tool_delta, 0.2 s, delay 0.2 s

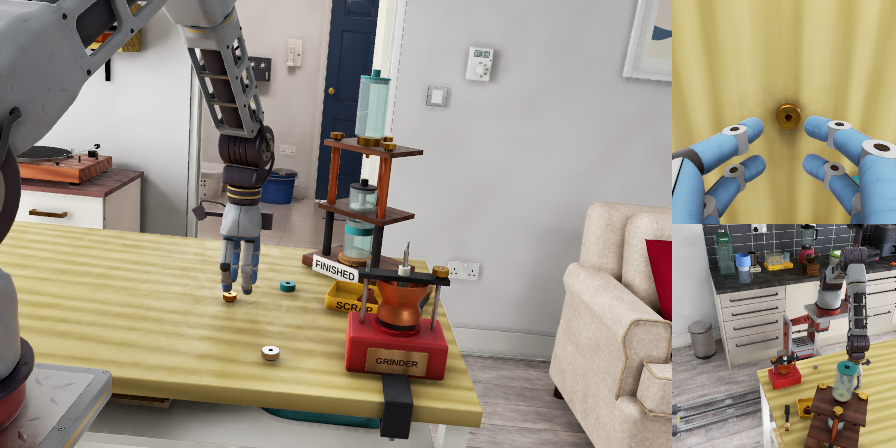R -138 410 1047, 0 100 0, 2 0 100, 33, tips 18 -24 147, 18 25 146, -18 24 146, -18 -25 147. Base. Camera 454, 3 26 96, 100 -10 0

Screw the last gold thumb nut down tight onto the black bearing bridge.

R500504515500500500500t500500500i500500500m500500500r500500500 B500500500
